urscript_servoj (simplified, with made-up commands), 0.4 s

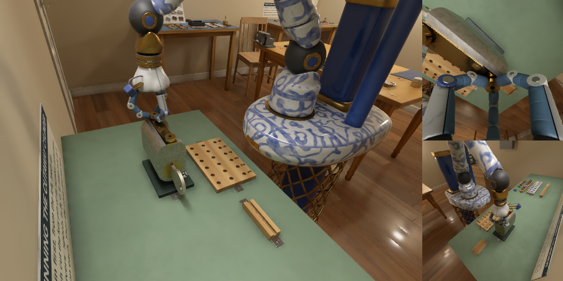R joints 24 26 14 109 -8 46 72, 485 -98 171, 0 0 -100, 20 -98 0, 18, tips 0 -17 131, 15 6 132, -14 11 132. Torso joints 575. Base. Camera 650 477 514, -43 -69 -58, -87 49 7
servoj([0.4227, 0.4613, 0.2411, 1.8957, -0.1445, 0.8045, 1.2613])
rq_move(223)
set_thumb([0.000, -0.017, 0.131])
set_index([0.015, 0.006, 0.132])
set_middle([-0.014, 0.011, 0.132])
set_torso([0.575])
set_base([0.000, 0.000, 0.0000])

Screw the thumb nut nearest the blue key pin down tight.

servoj([0.2798, 0.4483, 0.0698, 1.9026, -0.0478, 0.7964, 1.8515])
rq_move(249)
set_thumb([0.000, -0.008, 0.125])
set_index([-0.004, 0.004, 0.120])
set_middle([-0.001, -0.002, 0.120])
